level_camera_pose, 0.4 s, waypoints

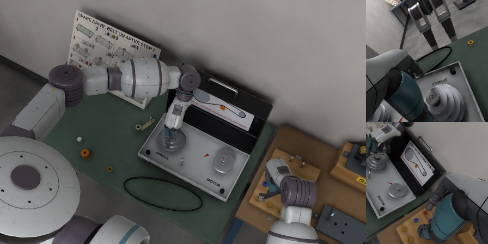R 359 1412 563, 0 100 0, -2 0 100, 20, tips 21 30 153, 22 86 154, 9 55 93. L 35 1607 863, 0 100 0, 26 0 97, 84, tips 21 14 152, 22 -127 154, 8 -54 93. Base. Camera 2537, 4 87 49, 100 -5 0
R590853391500600500498500600020t500500500i500500500m500500500 L509902466500600500526500597084t500500500i500500500m500500500 B500500500

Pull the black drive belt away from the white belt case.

L515892456501600500496500600065t501486502i500515501
